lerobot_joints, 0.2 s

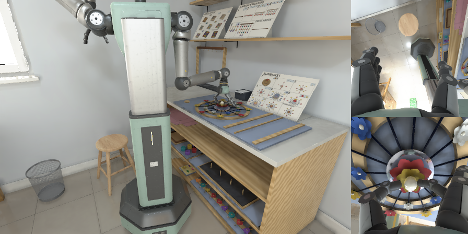R joints -8 -6 68 109 25 -102 40, 134 -561 857, -1 1 -100, -67 -74 0, 30, tips 0 -25 129, 23 99 133, 0 23 131, -23 100 131. L joints 161 52 -139 121 -83 39 -127, 411 330 1315, 0 0 -100, 0 -100 0, 126, tips 0 76 145, 23 -74 147, 0 -74 147, -23 -74 147. Torso joints 890. Base. Camera -1118 34 1308, 91 -17 -38, -19 -98 -2
{"right_j1.pos": -8.4, "right_j2.pos": -6.3, "right_j3.pos": 67.7, "right_j4.pos": 108.6, "right_j5.pos": 25.2, "right_j6.pos": -101.6, "right_j7.pos": 39.7, "right_grip.pos": 24, "right_thumb_x.pos": 0.0, "right_thumb_y.pos": -25.1, "right_thumb_z.pos": 128.7, "right_index_x.pos": 23.0, "right_index_y.pos": 98.7, "right_index_z.pos": 132.7, "right_middle_x.pos": 0.0, "right_middle_y.pos": 23.1, "right_middle_z.pos": 130.6, "right_ring_x.pos": -23.0, "right_ring_y.pos": 100.0, "right_ring_z.pos": 131.4, "left_j1.pos": 161.1, "left_j2.pos": 51.9, "left_j3.pos": -138.9, "left_j4.pos": 120.9, "left_j5.pos": -83.5, "left_j6.pos": 38.8, "left_j7.pos": -126.8, "left_grip.pos": 100, "left_thumb_x.pos": 0.0, "left_thumb_y.pos": 75.7, "left_thumb_z.pos": 144.9, "left_index_x.pos": 23.0, "left_index_y.pos": -74.0, "left_index_z.pos": 146.6, "left_middle_x.pos": 0.0, "left_middle_y.pos": -74.0, "left_middle_z.pos": 146.6, "left_ring_x.pos": -23.0, "left_ring_y.pos": -74.0, "left_ring_z.pos": 146.6, "t1.pos": 889.5, "forward.pos": 0.0, "left.pos": 0.0, "turn_left.pos": 0.0}

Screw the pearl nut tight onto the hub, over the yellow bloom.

{"right_j1.pos": -5.8, "right_j2.pos": -8.0, "right_j3.pos": 72.3, "right_j4.pos": 109.3, "right_j5.pos": 15.0, "right_j6.pos": -100.7, "right_j7.pos": 17.2, "right_grip.pos": 24, "right_thumb_x.pos": 0.0, "right_thumb_y.pos": -24.9, "right_thumb_z.pos": 128.8, "right_index_x.pos": 23.0, "right_index_y.pos": 102.4, "right_index_z.pos": 129.8, "right_middle_x.pos": 0.0, "right_middle_y.pos": 23.3, "right_middle_z.pos": 130.5, "right_ring_x.pos": -23.0, "right_ring_y.pos": 101.2, "right_ring_z.pos": 130.8, "left_j1.pos": 161.1, "left_j2.pos": 51.9, "left_j3.pos": -138.9, "left_j4.pos": 120.9, "left_j5.pos": -83.5, "left_j6.pos": 38.8, "left_j7.pos": -126.8, "left_grip.pos": 100, "left_thumb_x.pos": 0.0, "left_thumb_y.pos": 75.7, "left_thumb_z.pos": 144.9, "left_index_x.pos": 23.0, "left_index_y.pos": -74.0, "left_index_z.pos": 146.6, "left_middle_x.pos": 0.0, "left_middle_y.pos": -74.0, "left_middle_z.pos": 146.6, "left_ring_x.pos": -23.0, "left_ring_y.pos": -74.0, "left_ring_z.pos": 146.6, "t1.pos": 889.5, "forward.pos": 0.0, "left.pos": 0.0, "turn_left.pos": 0.0}
